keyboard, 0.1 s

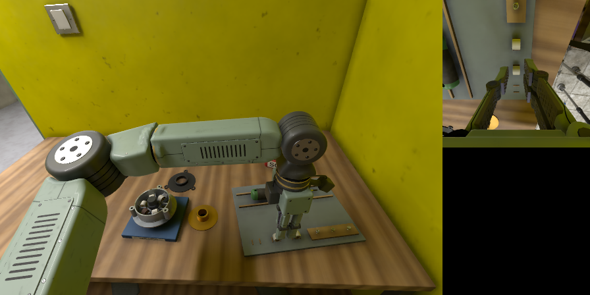R 120 446 295, 0 100 0, 9 0 -100, 24. Base. Camera 511, -3 58 81, 100 6 0

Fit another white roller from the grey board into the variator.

> f6 s1
